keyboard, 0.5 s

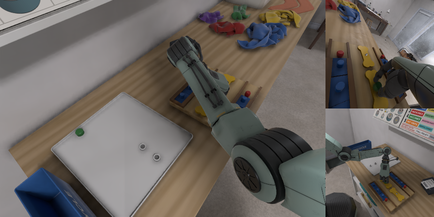R 167 513 458, 0 100 0, 100 0 8, 0, tips 4 43 149, 36 70 150, 8 54 85, -13 50 74. Base. Camera 573, -2 78 63, 100 3 0

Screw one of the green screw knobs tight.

> thumb 9 -2 -2 index -8 3 -1
